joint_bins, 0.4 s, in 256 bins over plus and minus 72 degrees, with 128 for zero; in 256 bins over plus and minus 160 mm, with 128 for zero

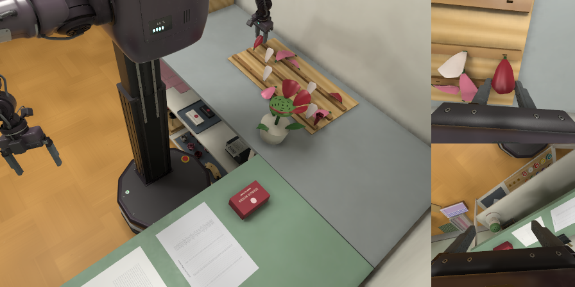R joints -42 102 -81 118 60 -10 105, 68 -449 961, 42 0 -91, 42 89 19, 110. L joints -25 67 -116 40 45 2 -152, -159 707 847, 0 19 -98, -100 1 0, 46. Torso joints 915. Base. Camera 760 -383 1822, -43 41 -81, 60 79 8

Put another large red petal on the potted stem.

128 128 128 128 128 128 128 255 127 128 128 128 129 127 128 97 128 128 128 128
